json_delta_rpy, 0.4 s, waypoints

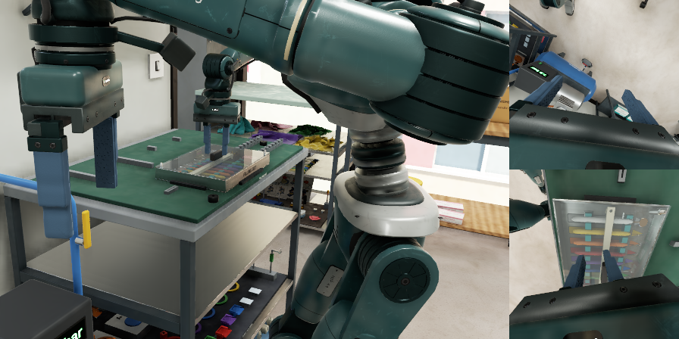R 311 -291 930, 0 0 -100, 99 -12 0, 33. L 360 478 1089, 0 0 -100, 0 100 0, 110. Base. Camera 203 885 1251, 1 -95 -30, -100 -2 4

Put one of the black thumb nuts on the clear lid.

{"right": {"position": {"x": -8.1, "y": 119.1, "z": -0.3}, "rotation": {"roll": 0.2, "pitch": 0.3, "yaw": 31.7}}, "left": {"position": {"x": 0.3, "y": 0.4, "z": -0.1}}}
